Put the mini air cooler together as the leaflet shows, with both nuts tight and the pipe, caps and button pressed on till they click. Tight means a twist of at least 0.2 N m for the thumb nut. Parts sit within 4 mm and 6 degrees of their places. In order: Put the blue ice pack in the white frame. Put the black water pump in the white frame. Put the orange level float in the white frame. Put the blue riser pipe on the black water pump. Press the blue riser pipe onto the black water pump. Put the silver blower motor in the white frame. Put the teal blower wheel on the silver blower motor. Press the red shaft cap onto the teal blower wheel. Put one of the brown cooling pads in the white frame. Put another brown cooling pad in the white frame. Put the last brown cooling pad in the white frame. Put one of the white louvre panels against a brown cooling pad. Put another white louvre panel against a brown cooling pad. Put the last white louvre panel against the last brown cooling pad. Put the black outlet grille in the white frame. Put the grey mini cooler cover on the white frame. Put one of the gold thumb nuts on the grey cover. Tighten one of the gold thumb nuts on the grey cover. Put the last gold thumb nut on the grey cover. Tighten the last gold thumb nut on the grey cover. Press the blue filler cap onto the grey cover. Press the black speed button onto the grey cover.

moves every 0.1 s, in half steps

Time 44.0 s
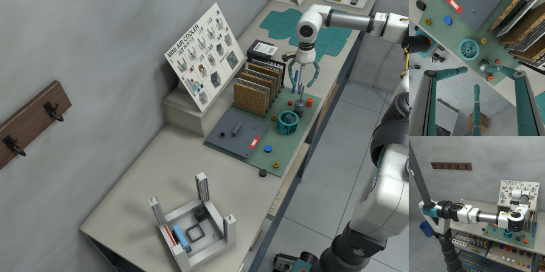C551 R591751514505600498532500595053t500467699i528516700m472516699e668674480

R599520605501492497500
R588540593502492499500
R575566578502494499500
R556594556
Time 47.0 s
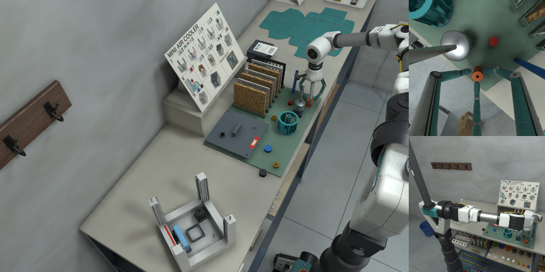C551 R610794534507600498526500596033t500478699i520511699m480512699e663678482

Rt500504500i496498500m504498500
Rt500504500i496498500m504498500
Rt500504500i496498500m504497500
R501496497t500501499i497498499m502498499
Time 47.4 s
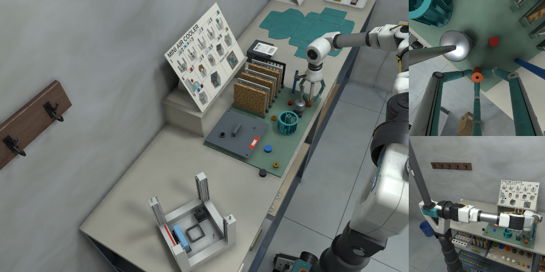C551 R610795534507600498526500596024t500483700i516510700m484510700e663678482

Rt500505498i492495497m507495497
R501492497t500509497i487492495m512493495
R500472496t500511497i486492495m514493495
R500444496
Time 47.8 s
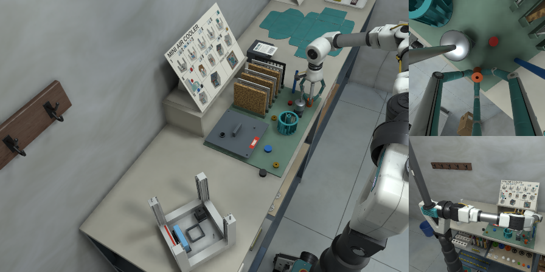C551 R610794534507600498526500596022t500483699i515508699m485509699e664678482

R500406496
R503376496
R500352496i486493495
R501342493
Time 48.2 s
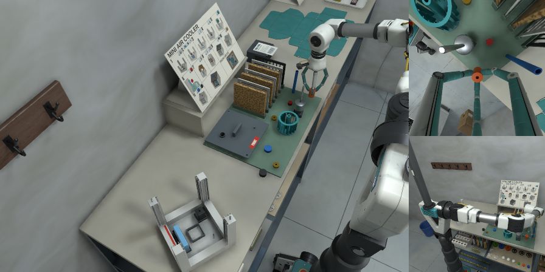C551 R610776534506600499526500596022t500484699i515509699m485510699e670675479

R491342484
R482348471
R461366446499498498500
R442388424499496498500
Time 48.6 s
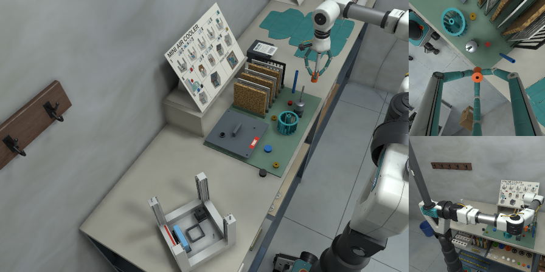C551 R607750530506600499526500597022t500484699i515509699m485510699e674672477

R424424400
R412456386499496498500
R404486375499496498500
R399502371499494498500
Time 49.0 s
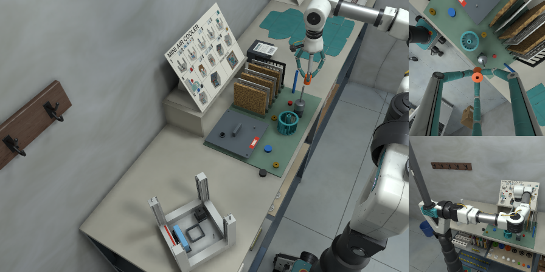C551 R593740512507600499524499597022t500484699i515509699m485510699e670672479

R399512366498494501500
R399512366
R399512366498496501500
R399512366498496501500
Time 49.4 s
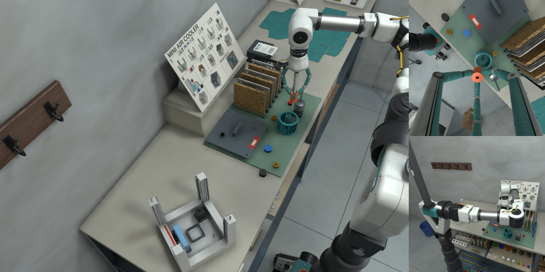C551 R575743490507600499521499598022t500484699i515509699m485510699e658674484

R399514366498494501500e397498532
R401514365498494501500t500509497i486494495m512491496e389494527
R402512364e376494520
R401512363498496501500e366500514
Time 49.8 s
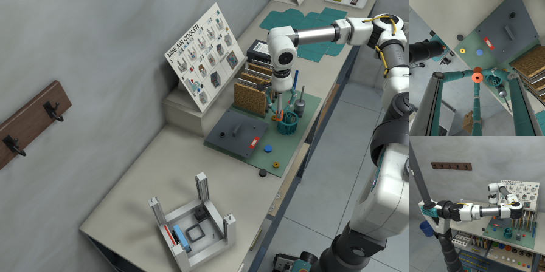C551 R557745468507600499518499598022t500484699i515509699m484509699e638674490

R401512363498496501500i487492495m514493495e361506506
R403512362500494500500
R405512361
R405514361501494502500
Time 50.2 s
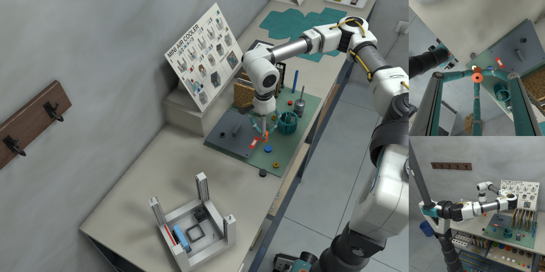C551 R540748444508600500515499599022t500484699i515509699m484509699e610675489

R408514361499496503500
R409514360499494503500e357510451
R409512360
R408512359498494501500
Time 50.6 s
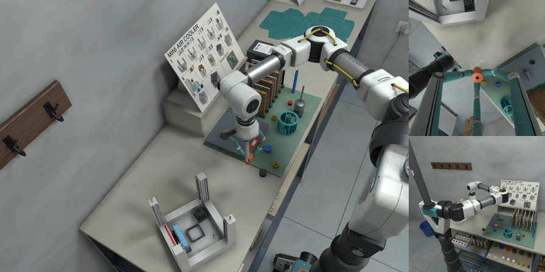C551 R524751421507600500512499599022t500484699i515509699m484509699e583677481

R408512359
R410514358498494501500
R411514359
R415514362499494503500
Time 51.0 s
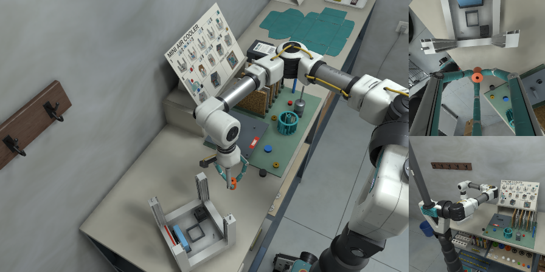C551 R508753397508600499509500600022t500484699i515509699m484509699e559679465

R421514374
R431518387501496502500
R443534408
R454554425499496503500
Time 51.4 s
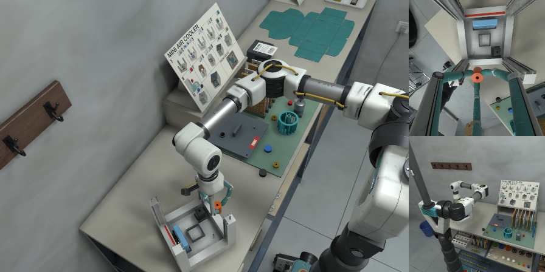C551 R495757377508600500507499600022t500484699i515509699m484509699e544682447

R470580450499498503500
R484596470
R493602488m515493495
R498596496
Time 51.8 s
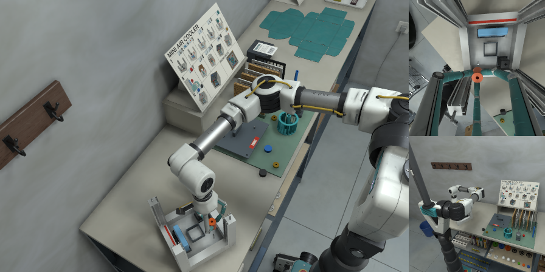C551 R490772371508600500506500600022t500484699i515509699m484509699e541690439

R501574497
R503550496
R501526497
R501512497
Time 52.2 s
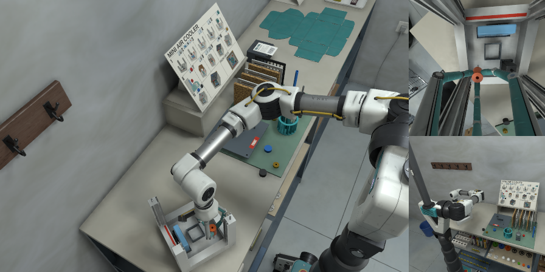C551 R490783371507600500506500600022t500484699i515509699m485510699e542695438

hold
R501500497
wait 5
R502500499t500508498i486494495
hold
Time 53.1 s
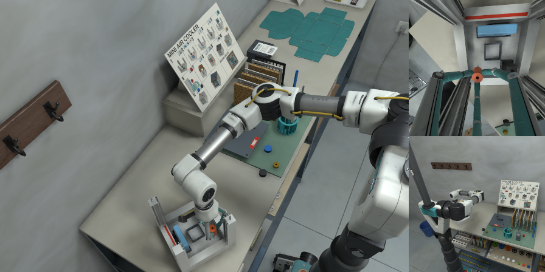C551 R490784371507600500506500600022t500484699i515509699m485510699e542696438

hold
R500502496502500499500
R498506496503500496500
R499508494
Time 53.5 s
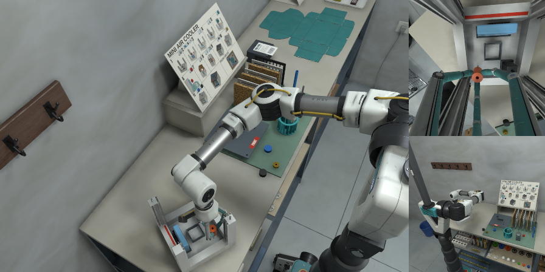C551 R490784371508600500506499600022t500484699i515509699m485510699e541696437

R498508496
R501510497
R502510499
hold
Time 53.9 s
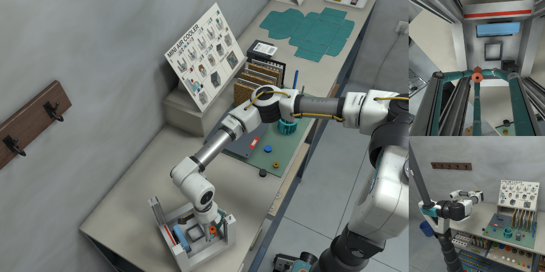C551 R490786371509600501506499600022t500484699i515509699m485510699e541697436

R501502497
hold
hold
R501520497
R501540497
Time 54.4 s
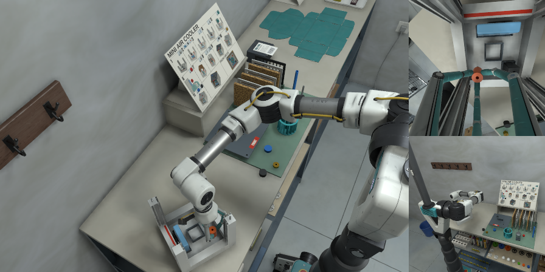C551 R490787371509600501506499600022t500484699i515509699m485510699e541697436

R501552497
R501544497
R501526497
R501512497
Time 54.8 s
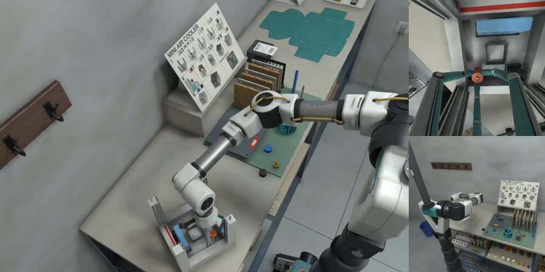C551 R490795371509600501506499600022t500484699i515509699m484510699e542701434

hold
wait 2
R501496497t500506498i490495496m511494496
Rt500502500i496498499m504498499
Rt500499500i501500500m499500500
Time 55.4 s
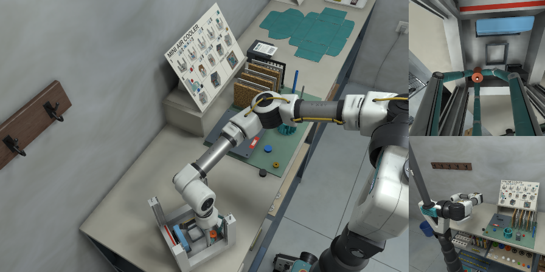C551 R490796371509600501506499600022t500484699i515509699m484510699e542702434

R501496497t500499500i501501500m499501500
Rt500498500i501501500m499501500
Rt500498500i502501500m498501500
Rt500495500i504502500m496502500
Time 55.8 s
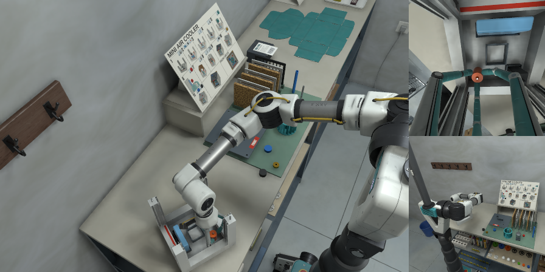C551 R490795371509600501506499600027t500482699i517511699m482511699e542701435

Rt500495500i504502500
Rt500496500
R501496497t500497500i502501500m498500500
R501476497t500492500i506503500m494503500
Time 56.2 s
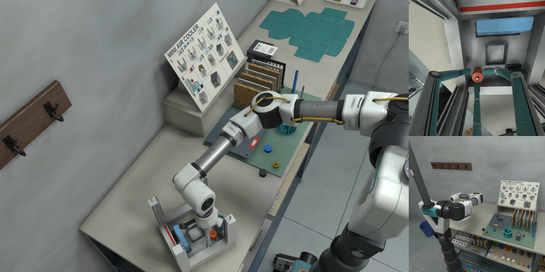C551 R490795371509600501506499600037t500475699i521513699m478513700e542701435

R502450499t500492500i507503500m494503500
R505414504
R510388515i502501500m498501500
R521370534500502500500
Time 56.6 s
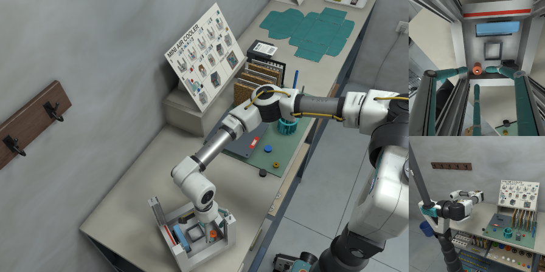C551 R491783372508600501506499600051t500467699i528516700m472516700e542695438

R534368557501504502500
R551384584500506500500
R563408607502506499500
R573440624502508499500
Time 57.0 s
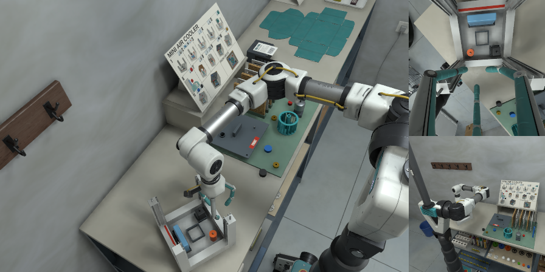C551 R498763385507600501509499600052t500467699i528516700m472516700e549684453

R575464632502508499500
R577480636502510499500
R580486636500510500500
R580490636501510502500
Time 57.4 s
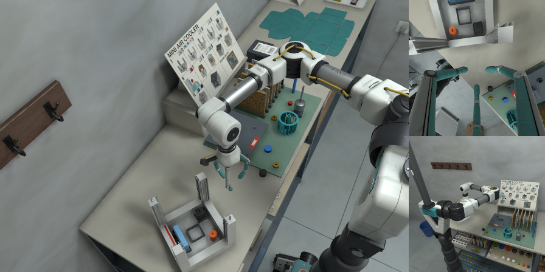C551 R509759405506600501513499599052t500467699i528516700m472516700e568681472

R580490636501508502500e636482580
R580490636502508499500
R577490636502508499500
R577490636502510499500
